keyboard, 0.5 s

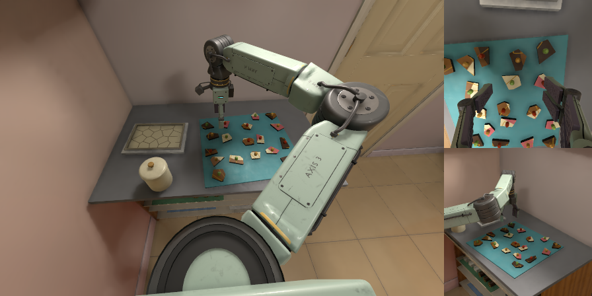R -7 423 510, 0 100 0, -7 0 100, 86. Base. Camera 541, 0 77 64, 100 0 0

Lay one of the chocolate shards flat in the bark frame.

> d9 f13 w40 x63
